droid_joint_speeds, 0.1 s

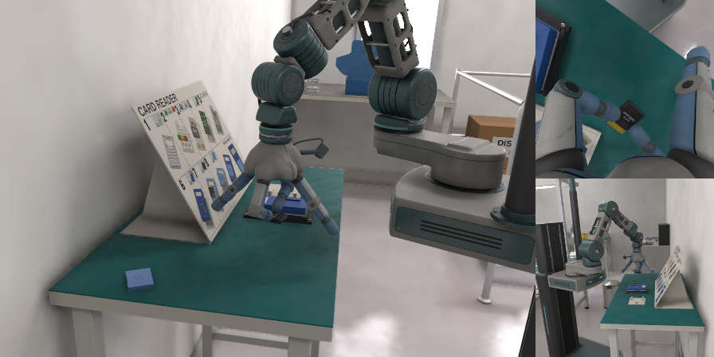R joints 11 -83 24 113 0 43 -27, 339 311 62, 0 0 -100, -15 99 0, 25, tips 0 -21 127, 120 0 142, 0 23 128, -120 0 142. Torso joints 574. Base. Camera -94 1029 429, 50 -81 -32, -84 -54 3

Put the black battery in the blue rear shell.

[0.59, -0.02, -0.41, 0.55, 0.00, -0.14, -1.06, 0.86, 0.000, 0.000, 0.000, 0.000, 0.000, 0.000, 0.000, 0.000, 0.000, 0.000, 0.000, 0.000, 0.000, 0.000, 0.000, 0.00]
